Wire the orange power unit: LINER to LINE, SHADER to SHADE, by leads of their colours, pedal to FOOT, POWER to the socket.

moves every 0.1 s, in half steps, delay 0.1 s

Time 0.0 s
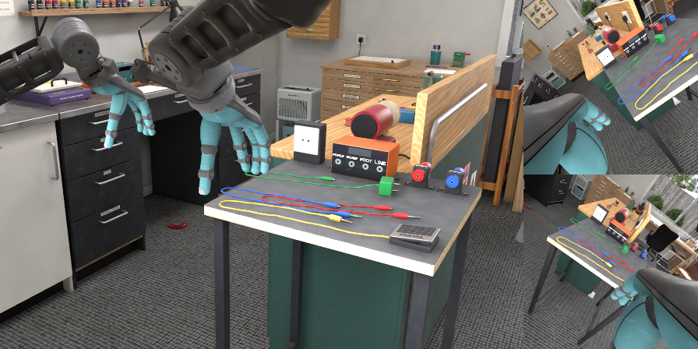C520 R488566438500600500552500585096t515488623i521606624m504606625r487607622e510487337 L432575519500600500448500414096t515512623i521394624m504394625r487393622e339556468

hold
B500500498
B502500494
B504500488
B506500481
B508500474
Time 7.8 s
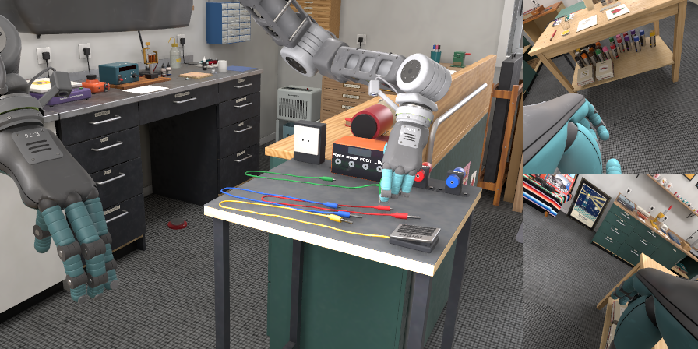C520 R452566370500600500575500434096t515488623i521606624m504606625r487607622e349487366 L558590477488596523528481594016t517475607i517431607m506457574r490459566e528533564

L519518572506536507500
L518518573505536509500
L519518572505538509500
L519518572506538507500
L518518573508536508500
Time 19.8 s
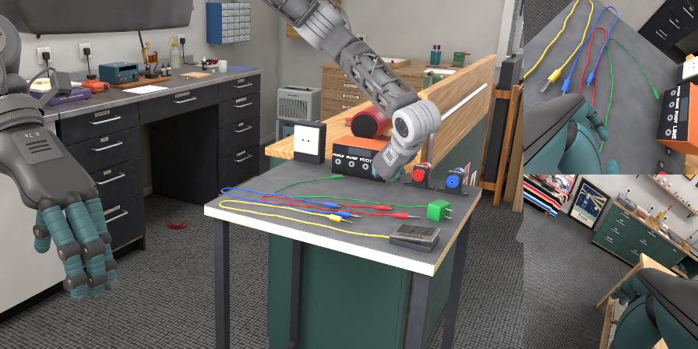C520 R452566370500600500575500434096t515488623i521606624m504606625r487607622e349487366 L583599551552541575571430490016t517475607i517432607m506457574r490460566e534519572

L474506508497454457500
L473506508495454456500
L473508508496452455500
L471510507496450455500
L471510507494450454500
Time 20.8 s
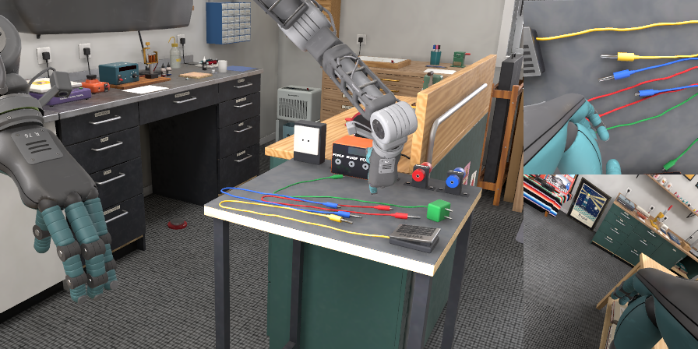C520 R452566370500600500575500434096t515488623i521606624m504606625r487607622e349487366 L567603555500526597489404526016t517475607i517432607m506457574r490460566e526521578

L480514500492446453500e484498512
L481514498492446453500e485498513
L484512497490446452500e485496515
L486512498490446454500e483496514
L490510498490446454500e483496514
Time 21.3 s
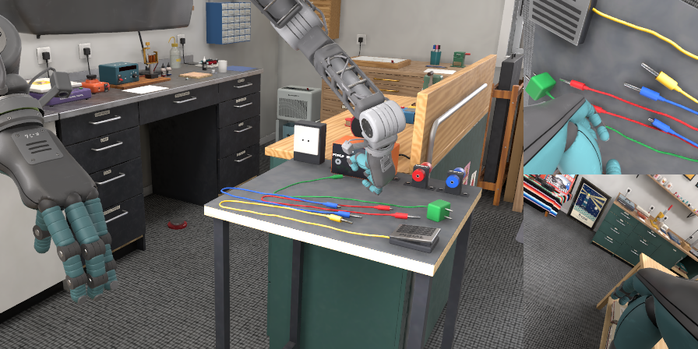C520 R452566370500600500575500434096t515488623i521606624m504606625r487607622e349487366 L560607554465543583436424512016t517475607i517432607m506457574r490460566e522520581

L492510499489448456500e484498512
L495510498489448456500e485496513
L498508499489448456500e485494513
L500506500488450458500e485494513
L500504500489450460500e485494513
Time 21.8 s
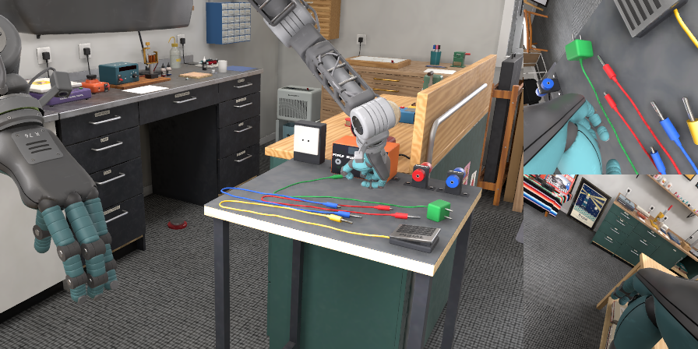C520 R452566370500600500575500434096t515488623i521606624m504606625r487607622e349487366 L559610553453567558412456480016t517475607i517432607m506457574r490460566e517519585

L504502502489452460500e486494511
L506500501489454460500e486494511
L505500502488454462500e486492511
L507498503487456464500e487492510
L509496504489458465500e489492510
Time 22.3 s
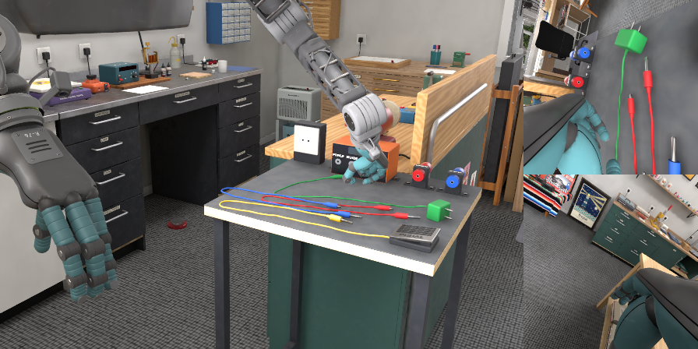C520 R452566370500600500575500434096t515488623i521606624m504606625r487607622e349487366 L560612552462587530418483446016t517475607i517432607m506457574r490460566e514517588

L509496504488460467500e489494510
L508496506488462468500e489492510
L508494506490464469500e490492509
L508492506491466472500e490494507
L508492506490468474500e490494507
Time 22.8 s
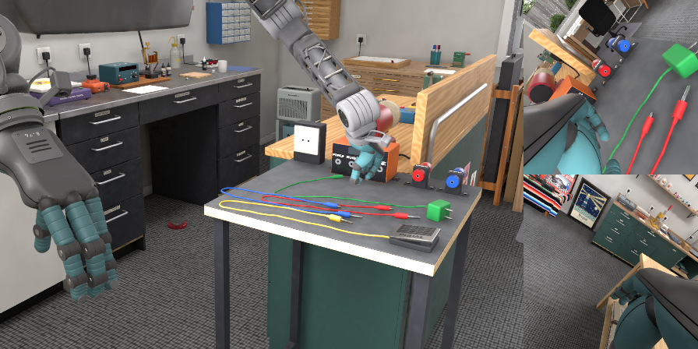C520 R452566370500600500575500434096t515488623i521606624m504606625r487607622e349487366 L563611553483598511438498421016t517475607i517432607m506457574r490460566e511515591

L508492508490470474500e492492508
L508492508491474476500e493494506
L507492505492476479500e493494506
L507492505493478482500e494496504
L504494506492480483500e496494505
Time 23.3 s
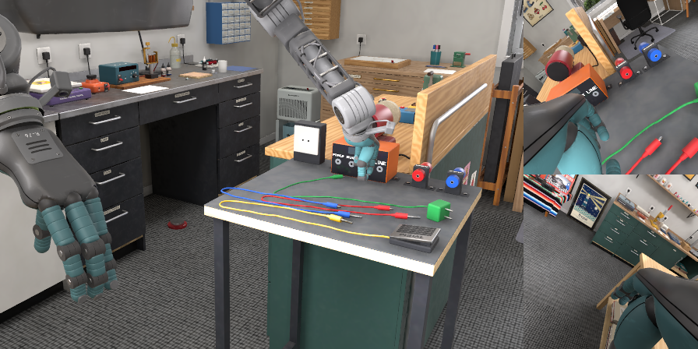C520 R452566370500600500575500434096t515488623i521606624m504606625r487607622e349487366 L566609554502600501458502409016t517475607i517432607m506457574r490460566e508513593

L504494506494482484500
L504494506495484487500e497496503
L503496503496488489500
L505496502497490492500e501496503
L502496501496492494500
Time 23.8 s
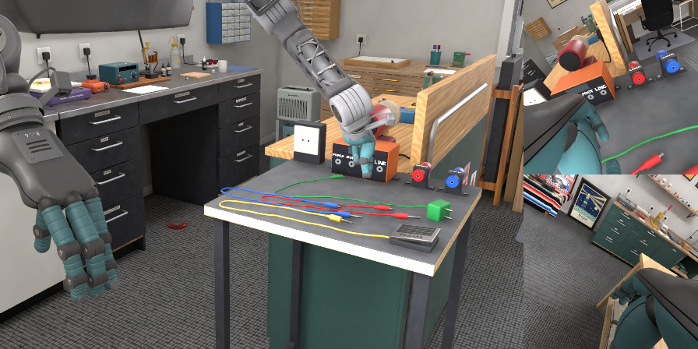C520 R452566370500600500575500434096t515488623i521606624m504606625r487607622e349487366 L568607555516599497474501403016t517475607i517432607m506457574r490460566e507513594

L502496501498496495500
L501498503499498497500
hold
L500500500
hold
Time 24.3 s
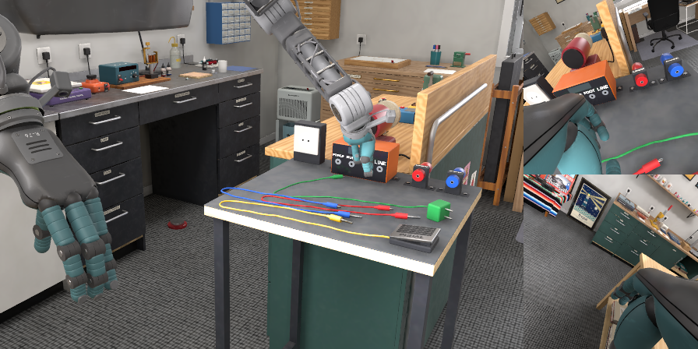C520 R452566370500600500575500434096t515488623i521606624m504606625r487607622e349487366 L568606555519598496477500403016t517475607i517432607m506457574r490460566e506513594

hold
L510522498t500498500i500501500e492528488
L520548494t501493498i501506498m500500498r500500498e492552474
L529568489t500496499i500503499m500499500r500500499
L533576488501502498500t501492497i501508497m500500498r500500498
L528572491t500503501i500498502m500500501r500500501
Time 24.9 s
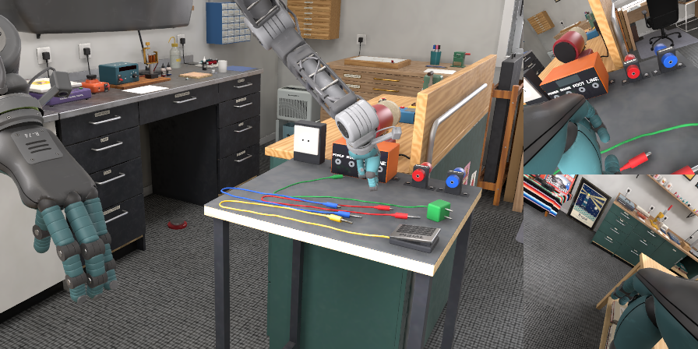C520 R452566370500600500575500434096t515488623i521606624m504606625r487607622e349487366 L572615554518598496477500403009t517470605i518436606m506456573r490460565e506521589

L517562492i499497502
L508546497m500500502
L504532500r500500501
L502518501
L500506500
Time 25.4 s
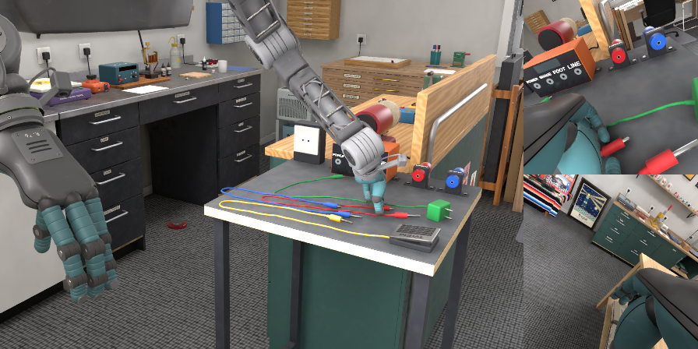C520 R452566370500600500575500434096t515488623i521606624m504606625r487607622e349487366 L576630553519598496476501403013t517473606i517434608m506457574r490460566e506532581

Lt501496501i501505500
hold
Li501505500
Lt500496500i500505500
Li500505500
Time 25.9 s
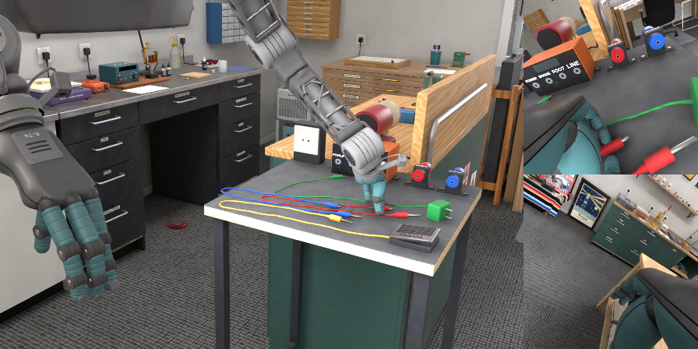C520 R452566370500600500575500434096t515488623i521606624m504606625r487607622e349487366 L576630553519598496476500403008t517471606i518439608m506457574r490460566e506532581

Lt500501500i500505500
Lt500503501i500505501
hold
Li500505500
Lt501495498i501505497
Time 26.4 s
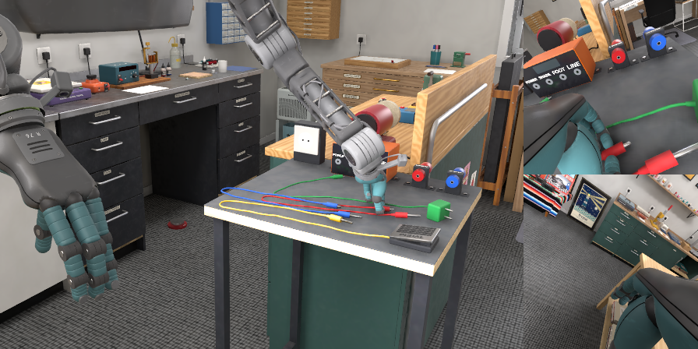C520 R452566370500600500575500434096t515488623i521606624m504606625r487607622e349487366 L576630553519598496476501403005t517471606i519446608m506457574r490460566e506532581

Lt502482492i503515489m500500497r500500497
Lt504472484i506523480
L498498499t504471481i507526477m500500497r500500497e505496502
L497490501t504471480m500500497r500500497e508490508
L497480501t504473481i507526477m500500497r500500497
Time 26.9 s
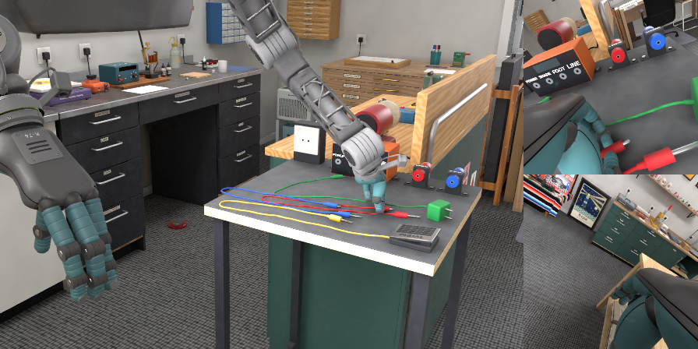C520 R452566370500600500575500434096t515488623i521606624m504606625r487607622e349487366 L576630553519598496476501403000t518465605i519446608m506457571r490460563e506532581

L500474500t503477484i506525481m500500497r500500497
L502472501t502481488i505522485m500500497r500499497
L500470500t502485491i504519488m500500497r500499497
L500474500t502487492i504517489m500500497r500499497
L500486500m500500497
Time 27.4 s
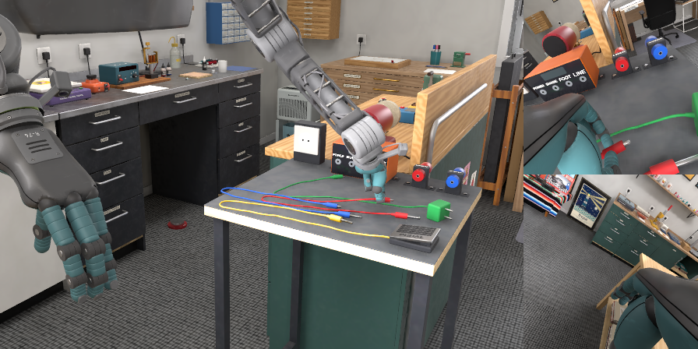C520 R452566370500600500575500434096t515488623i521606624m504606625r487607622e349487366 L576623553519598496476501403000t518465607i519446609m507456566r490459558e507528584

hold
Lm500499498r500499499
hold
hold
L503496503498494499500
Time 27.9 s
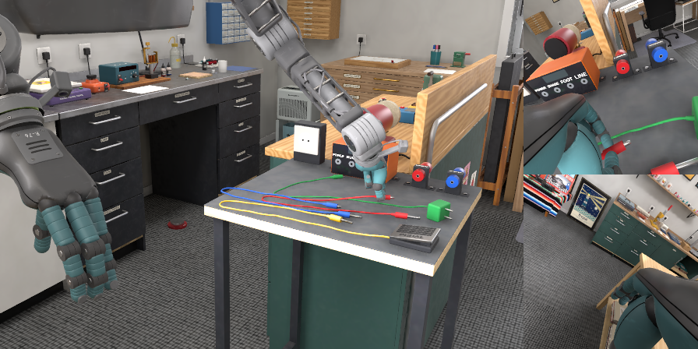C520 R452566370500600500575500434096t515488623i521606624m504606625r487607622e349487366 L576622553519598496476501403000t518466606i519446609m507455563r490458556e507527585

L508488508496488498500
L514480513493480497500
L519472517489472495500
L520468520486468496500e497492507
L520470520485468495500e495494507
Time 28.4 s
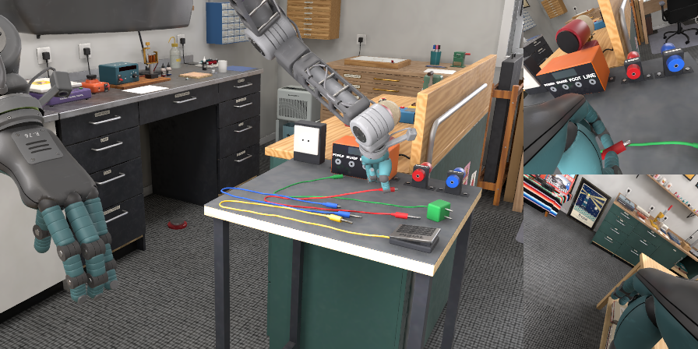C520 R452566370500600500575500434096t515488623i521606624m504606625r487607622e349487366 L579617556523597493493495400000t518466606i519446609m507455562r490457556e506527586

L522476520485468495500e493502501
L520486520487466494500e492510494
L521492518487466494500e493516490
L521498518487466494500e496518489
L519500517485466495500e497518488
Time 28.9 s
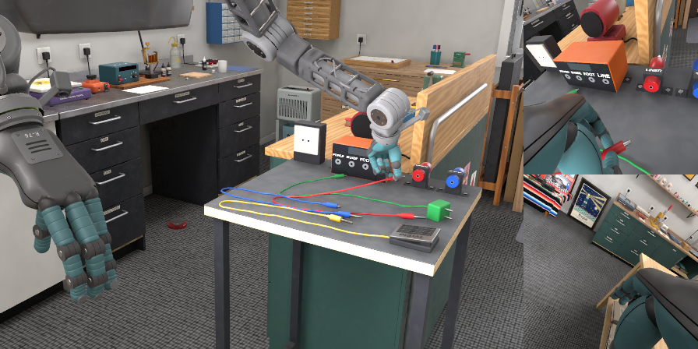C520 R452566370500600500575500434096t515488623i521606624m504606625r487607622e349487366 L585612561530595488523481404000t518466606i519446609m507455562r490457556e504528585

L519500517485466495500
L521500518487466494500
L521500518487466494500e488536473
L521500518487468494500e488538468
L519502517485468494500e492534468
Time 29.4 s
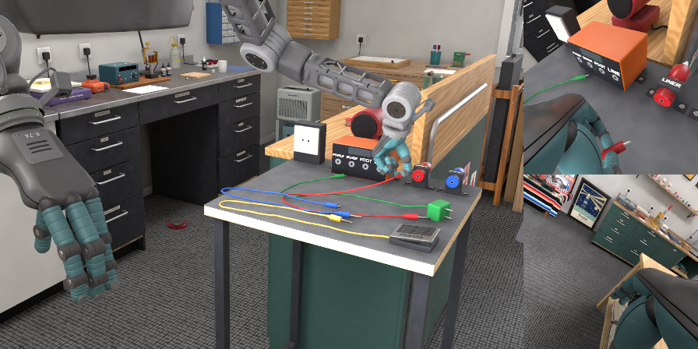C520 R452566370500600500575500434096t515488623i521606624m504606625r487607622e349487366 L590612566539591487549467419000t518466606i519446609m507455562r490458556e503534581

L521500516485466494500t501483489i504519486r500499500e497532466
L521502518487466494500t501486491i504517488e502530466
L519508517489470495500t501484490i504518487
L519516517489474495500t501486492i503517489
L520524515491476496500
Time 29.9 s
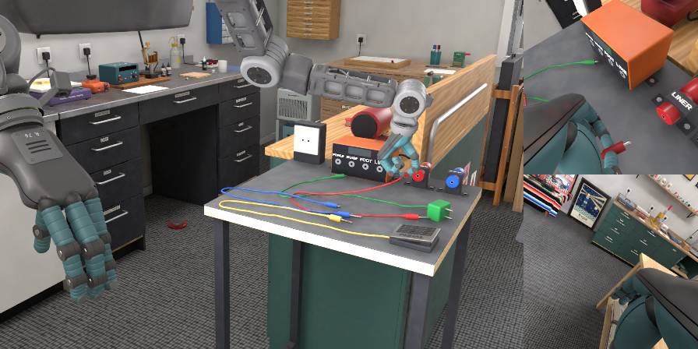C520 R452566370500600500575500434096t515488623i521606624m504606625r487607622e349487366 L595614570547588488568456441000t518466606i519446609m507455562r490457555e503542572

L518528514490478498500
L516528514493482497500
L514524513495484498500
L511516509496488498500
hold
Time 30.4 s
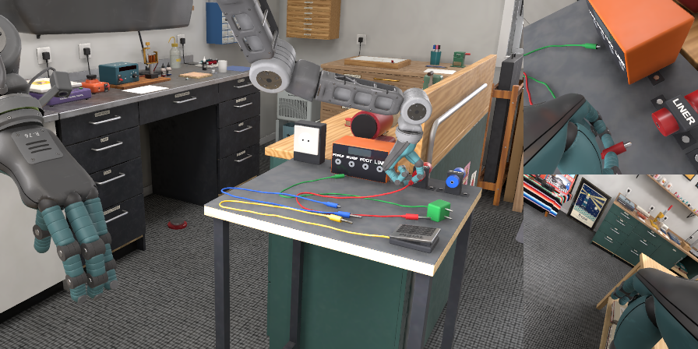C520 R452566370500600500575500434096t515488623i521606624m504606625r487607622e349487366 L599621574551586491576450458000t517466607i519446609m507455562r490457556e507544567

L502502501
hold
L500500500
hold
L500500511
L502502521
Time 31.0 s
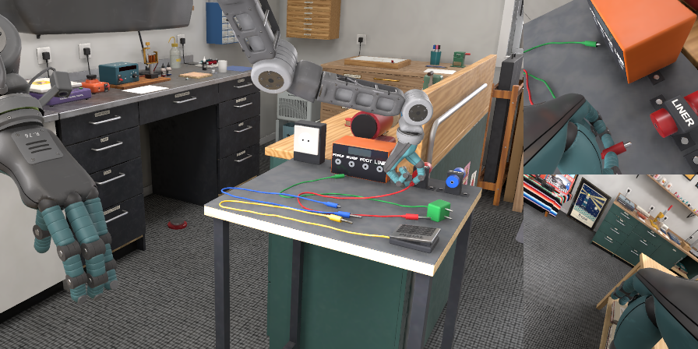C520 R452566370500600500575500434096t515488623i521606624m504606625r487607622e349487366 L600621574551585491576450459000t517466607i519446609m507455562r490457556e508544566

L509502528
L515500531500498500500
L518500528
L516500524
L513498519
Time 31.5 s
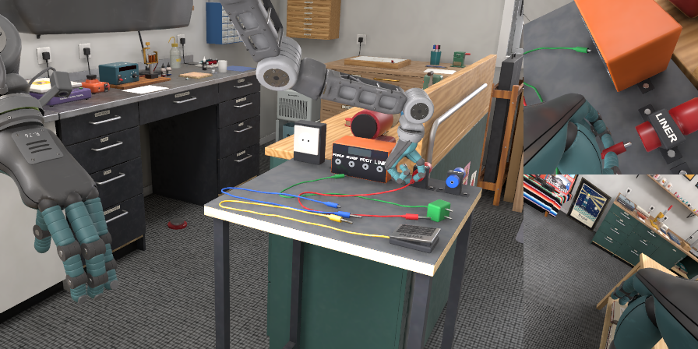C520 R452566370500600500575500434096t515488623i521606624m504606625r487607622e349487366 L602621581551585491576450459000t517466607i519446609m507455562r490457556e512542567

L511496516
L509496510
L506496507501500498500t503482489i504519486
L505496504t504479487i505522483
Lt505477484i506524480
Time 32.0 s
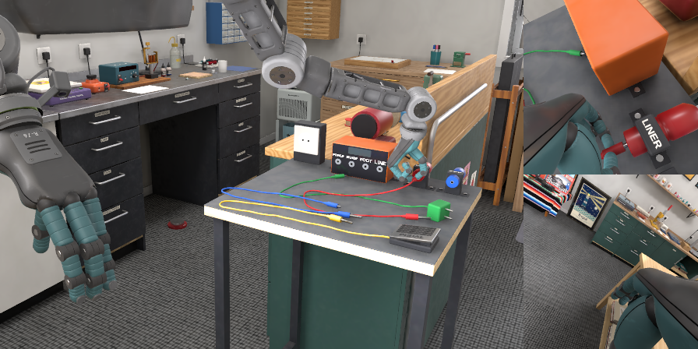C520 R452566370500600500575500434096t515488623i521606624m504606625r487607622e349487366 L604621584551585491576450459000t517466607i519446609m507455562r490457556e514541566

Lt505473480i507526476
L508496508t506471477i508528473
L510492511
L512490516
L515490522t505472478
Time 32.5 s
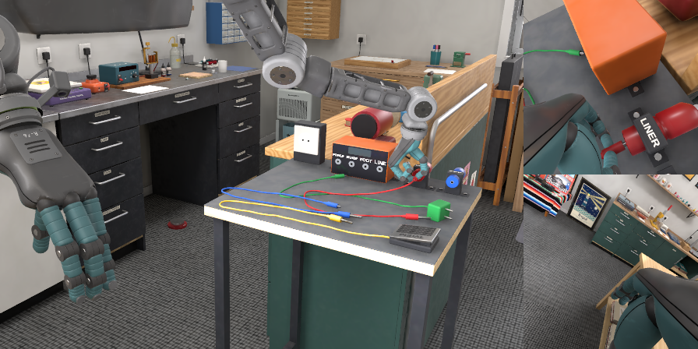C520 R452566370500600499575500434096t515488623i521606624m504606625r487607622e349487366 L605621584551585491576450459000t517465606i519446609m507455562r490457556e515541566

L515492520
L514494517
L513496515
L516496514
hold
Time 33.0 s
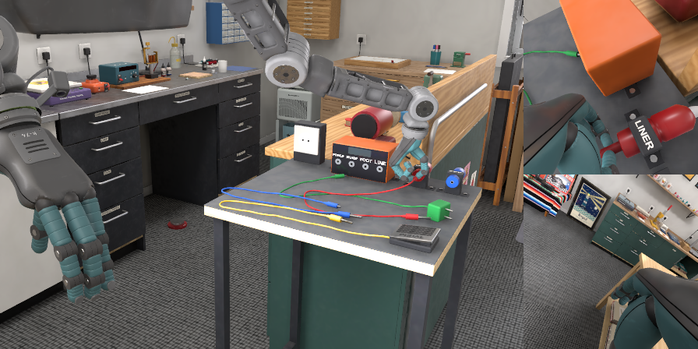C520 R452566370500600499575500434096t515488623i521606624m504606625r487607622e349487366 L606621585551585491577450460000t516463606i518444609m507455562r490457556e516540566

L514494513
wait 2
L508496506
L504496502
L499498497
L496500494
